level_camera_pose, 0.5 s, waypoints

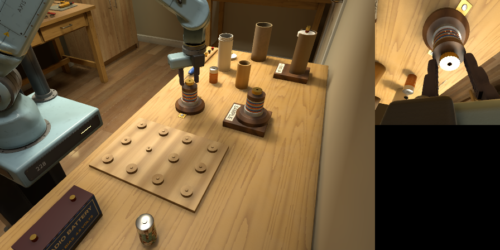R 15 371 686, 1 100 1, -95 1 -30, 37. Camera 473, -1 63 78, 100 2 0
R504593421501600501405501470037

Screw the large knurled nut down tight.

R500593424500600501483501401037
